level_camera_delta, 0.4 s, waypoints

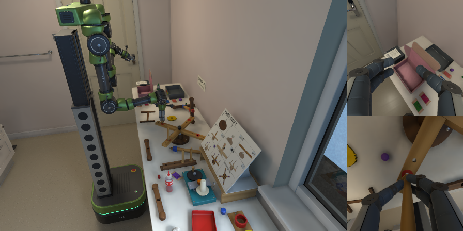R -100 859 1400, -2 100 2, -4 2 -100, 2, tips 0 -9 145, 12 10 146, -12 9 146. L -405 586 2017, 37 64 67, 88 0 -48, 42, tips 0 30 145, 12 -29 147, -12 -29 147. Base. Camera 996, -1 51 86, 100 2 0

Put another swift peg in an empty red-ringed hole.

R498512500498500497498t500508497i500493497m500493497 L500500500t500500500i500500500m500500500 B500500500
